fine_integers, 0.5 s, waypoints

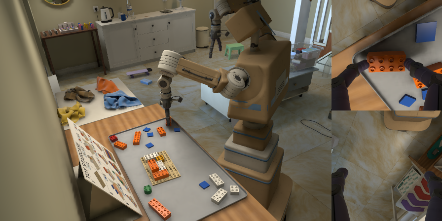R 349 -214 272, 0 0 -100, 0 100 0, 126, tips 0 -74 146, 0 74 147. L 394 299 34, 0 0 -100, -56 83 0, 57, tips 0 37 146, 0 -37 146. Base. Camera -360 1306 814, 53 -69 -50, -82 -57 -8
34875,-21366,27172,-5,-31400,-10,12610,0,-7441,14611,0,7366,14673,39351,29902,3449,9156,-30051,22,5676,0,3656,14558,0,-3679,14609,0,0,0

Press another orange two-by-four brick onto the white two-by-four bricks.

34813,-21334,27204,-5,-31414,-18,12610,0,-7436,14613,0,7360,14675,34506,38806,7409,10653,-29577,6,4188,0,610,13654,0,530,13113,18,-11,-4
